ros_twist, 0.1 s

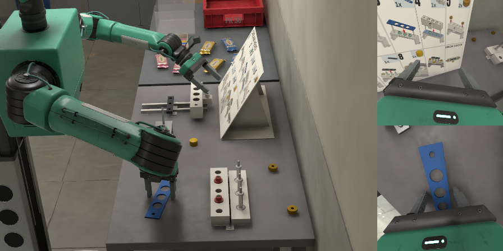R 386 -107 13, 0 0 -100, 97 -23 0, 66. L 557 371 158, 72 -34 -60, -43 -90 0, 102. Base. Camera 558 -1699 1195, -4 86 -51, 100 2 -5

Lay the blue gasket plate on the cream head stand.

right_twist: {linear: {x: 0.001, y: 0.001, z: 0.004}, angular: {x: 0.00, y: 0.00, z: 0.00}}
right_gripper: {position: 0.026}
left_twist: {linear: {x: 0.000, y: 0.000, z: 0.000}, angular: {x: 0.00, y: 0.00, z: 0.00}}
left_gripper: {position: 0.102}
cmd_vel: {linear: {x: 0.000, y: 0.000}, angular: {z: 0.00}}
